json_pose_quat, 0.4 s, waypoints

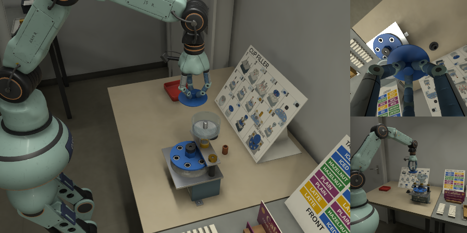R 513 -194 1118, 0 1 -100, 88 47 0, 15, tips 0 -16 146, 13 7 146, -14 8 146. Base. Camera 213 -1031 1727, 22 75 -62, 96 -29 -2
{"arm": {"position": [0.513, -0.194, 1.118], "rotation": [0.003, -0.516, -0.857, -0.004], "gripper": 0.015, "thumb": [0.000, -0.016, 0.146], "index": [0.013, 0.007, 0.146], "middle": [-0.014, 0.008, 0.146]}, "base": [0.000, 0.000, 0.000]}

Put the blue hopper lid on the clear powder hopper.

{"arm": {"position": [0.523, -0.270, 1.125], "rotation": [0.000, -0.519, -0.855, 0.002], "gripper": 0.001, "thumb": [0.000, -0.003, 0.140], "index": [-0.003, -0.003, 0.136], "middle": [0.003, -0.001, 0.137]}}
